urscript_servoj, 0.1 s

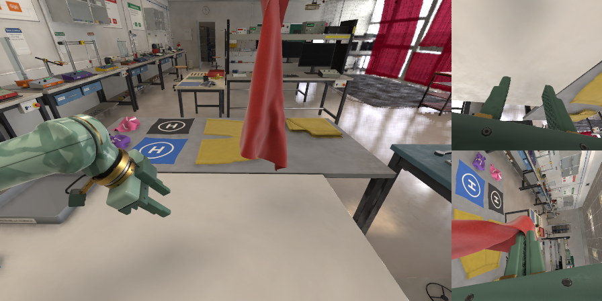R joints 110 23 -36 87 90 -97 -37, 593 -99 640, 82 52 -25, 22 13 97, 2. L joints 95 52 -76 118 111 -83 10, 497 138 236, 30 -42 -86, 95 22 22, 45. Torso joints 290. Base. Head 0 30. Camera 176 0 550, 87 0 -50, 0 -100 0
servoj([1.9206, 0.4002, -0.6361, 1.5264, 1.5707, -1.6948, -0.6538]) # right
rq_move(251) # right
servoj([1.6526, 0.9111, -1.3202, 2.0578, 1.9311, -1.4512, 0.1679]) # left
rq_move(150) # left
set_torso([0.290])
set_base([0.000, 0.000, 0.0000])
set_head([-0.0015, 0.5234])

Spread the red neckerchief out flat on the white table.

servoj([1.8838, 0.4143, -0.5829, 1.5106, 1.6585, -1.6572, -0.7819]) # right
rq_move(252) # right
servoj([1.6075, 0.9663, -1.2727, 2.1163, 1.8700, -1.3406, 0.1721]) # left
